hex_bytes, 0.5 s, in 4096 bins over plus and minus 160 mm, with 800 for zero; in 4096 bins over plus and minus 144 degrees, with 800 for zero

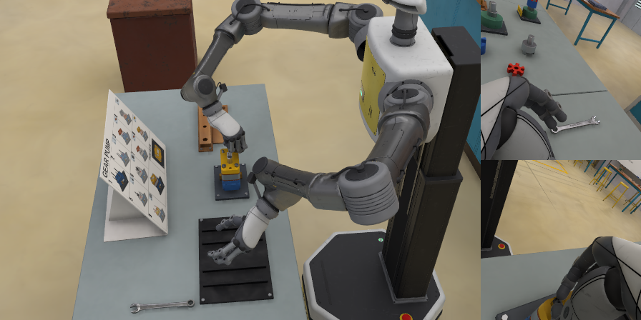R -56 1166 1367, 4 100 4, 71 0 -71, 0, tips 18 40 122, 19 62 124, 7 47 75, -11 44 66. L -97 1122 950, -78 59 23, 13 -21 97, 68, tips 12 -9 134, 26 -93 135, 7 -93 135, -11 -44 71. Base. Camera 1279, -2 66 75, 100 3 0

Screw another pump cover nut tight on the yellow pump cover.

8097FF7C280B80574CFCE7F279681B7F485981C80180080B800800800800800800800800800584800800800800800800800800800800800800800800800
